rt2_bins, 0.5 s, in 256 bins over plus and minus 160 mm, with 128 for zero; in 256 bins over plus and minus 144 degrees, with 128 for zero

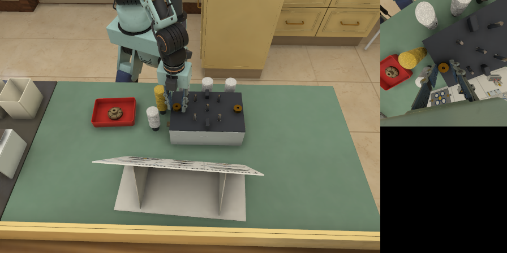R 318 312 123, 0 0 -100, -18 98 0, 38. Camera 838 583 858, -51 -22 -83, -39 92 0

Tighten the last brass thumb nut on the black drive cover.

0 128 127 128 128 128 184 185
